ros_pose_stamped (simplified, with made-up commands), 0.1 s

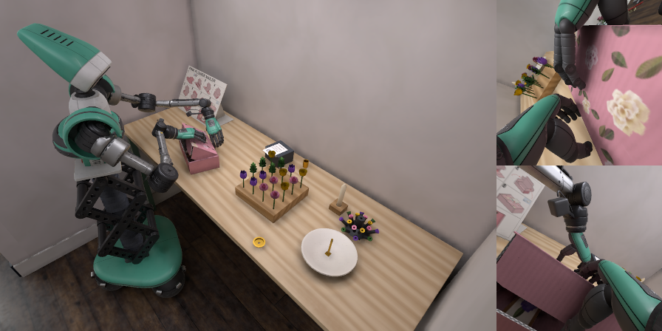R 439 21 117, 36 5 -93, 93 0 36, 93, tips 15 -15 122, 21 90 125, 4 97 128, -12 91 123, -28 93 108. L 549 51 71, 13 1 -99, 7 100 2, 50, tips 15 -14 124, 20 -79 125, 4 -79 125, -12 -80 122, -28 -82 109. Base. Camera 212 -1274 1026, 29 71 -64, 92 -38 -1
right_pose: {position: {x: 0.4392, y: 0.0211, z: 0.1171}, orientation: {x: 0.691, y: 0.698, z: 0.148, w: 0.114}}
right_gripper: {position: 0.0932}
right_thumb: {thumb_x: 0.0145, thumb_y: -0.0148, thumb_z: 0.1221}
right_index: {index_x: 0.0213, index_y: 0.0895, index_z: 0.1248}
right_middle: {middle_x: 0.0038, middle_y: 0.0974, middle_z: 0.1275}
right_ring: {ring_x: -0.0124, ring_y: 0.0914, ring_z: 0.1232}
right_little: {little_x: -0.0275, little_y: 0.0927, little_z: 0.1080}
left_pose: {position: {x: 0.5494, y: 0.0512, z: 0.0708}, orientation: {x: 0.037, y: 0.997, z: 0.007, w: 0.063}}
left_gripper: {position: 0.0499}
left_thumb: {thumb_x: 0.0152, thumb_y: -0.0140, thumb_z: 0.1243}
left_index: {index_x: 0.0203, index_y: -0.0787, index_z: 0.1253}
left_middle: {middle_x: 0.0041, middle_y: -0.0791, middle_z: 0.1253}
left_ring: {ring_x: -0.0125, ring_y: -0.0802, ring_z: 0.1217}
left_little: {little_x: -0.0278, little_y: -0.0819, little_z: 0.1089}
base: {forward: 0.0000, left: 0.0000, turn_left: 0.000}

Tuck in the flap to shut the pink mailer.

right_pose: {position: {x: 0.4424, y: 0.0216, z: 0.1127}, orientation: {x: 0.696, y: 0.703, z: 0.117, w: 0.083}}
right_gripper: {position: 0.0787}
right_thumb: {thumb_x: 0.0151, thumb_y: -0.0099, thumb_z: 0.1238}
right_index: {index_x: 0.0212, index_y: 0.0922, index_z: 0.1259}
right_middle: {middle_x: 0.0038, middle_y: 0.0920, middle_z: 0.1260}
right_ring: {ring_x: -0.0124, ring_y: 0.0920, ring_z: 0.1237}
right_little: {little_x: -0.0277, little_y: 0.0936, little_z: 0.1082}
left_pose: {position: {x: 0.5483, y: 0.0506, z: 0.0704}, orientation: {x: 0.039, y: 0.997, z: 0.007, w: 0.063}}
left_gripper: {position: 0.0503}
left_thumb: {thumb_x: 0.0152, thumb_y: -0.0145, thumb_z: 0.1243}
left_index: {index_x: 0.0208, index_y: -0.0794, index_z: 0.1253}
left_middle: {middle_x: 0.0041, middle_y: -0.0792, middle_z: 0.1253}
left_ring: {ring_x: -0.0125, ring_y: -0.0808, ring_z: 0.1216}
base: {forward: 0.0000, left: 0.0002, turn_left: 0.000}
